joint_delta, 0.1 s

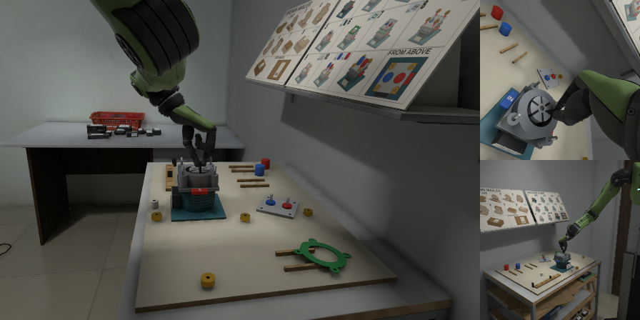R joints -20 40 102 -98 98, 250 -486 968, -22 -6 -97, -5 -100 7, 0, tips 15 38 124, 16 53 126, 7 45 64, -11 42 57. Torso joints 941. Base. Camera -435 -394 1193, 92 -26 -30, -25 -97 7

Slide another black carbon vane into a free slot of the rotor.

R506495491510499500t501507498i501493497m500500500r500500500 B500500500
